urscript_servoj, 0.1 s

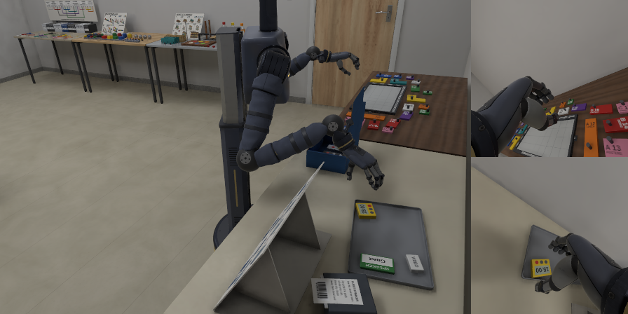R joints -21 24 23 133 14 -81 29, 375 -416 853, 7 -2 -100, 86 -51 6, 82, tips 15 -2 125, 21 95 126, 4 95 125, -12 96 122, -27 94 107. L joints -17 32 31 134 41 -50 4, 469 390 1008, 62 0 -79, -79 0 -62, 30, tips 15 -24 124, 21 -69 125, 4 -69 125, -12 -70 122, -27 -72 109. Torso joints 699. Base. Camera 82 -1494 1543, -12 87 -48, 99 10 -6
servoj([-0.3630, 0.4236, 0.4029, 2.3260, 0.2403, -1.4182, 0.5132]) # right
rq_move(37) # right
set_thumb([0.015, -0.002, 0.125]) # right
set_index([0.021, 0.095, 0.126]) # right
set_middle([0.004, 0.095, 0.125]) # right
set_ring([-0.012, 0.096, 0.122]) # right
set_little([-0.027, 0.094, 0.107]) # right
servoj([-0.3040, 0.5564, 0.5456, 2.3463, 0.7079, -0.8714, 0.0774]) # left
rq_move(175) # left
set_thumb([0.015, -0.024, 0.124]) # left
set_index([0.021, -0.069, 0.125]) # left
set_middle([0.004, -0.069, 0.125]) # left
set_ring([-0.012, -0.070, 0.122]) # left
set_little([-0.027, -0.072, 0.109]) # left
set_torso([0.699])
set_base([0.000, 0.000, 0.0000])

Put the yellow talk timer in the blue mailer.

servoj([-0.2284, 0.3198, 0.3315, 2.2817, -0.0566, -1.6051, 0.7250]) # right
set_little([-0.028, 0.097, 0.106]) # right
set_ring([-0.012, -0.070, 0.121]) # left
set_base([0.000, 0.000, -0.0001])
